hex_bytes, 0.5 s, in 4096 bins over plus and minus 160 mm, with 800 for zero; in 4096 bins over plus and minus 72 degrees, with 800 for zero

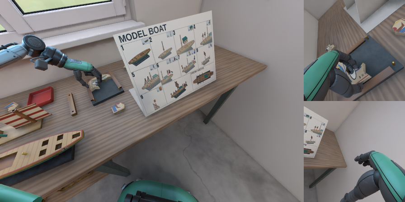R 387 18 126, 17 94 30, 16 -33 93, 96, tips 15 -12 123, 21 106 124, 4 106 125, -13 107 122, -28 104 102. L -319 323 392, -2 100 -4, -88 -3 -47, 36, tips 15 -20 124, 24 -70 125, 7 -72 126, -10 -43 56, -22 -42 51. Base. Camera 366, -5 77 63, 100 6 0

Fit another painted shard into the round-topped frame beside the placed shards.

8008008008008008000008008008008008008008008008008008008008008008008057F38597DD800800C72800800800800800800800800800800800800800800800800800800
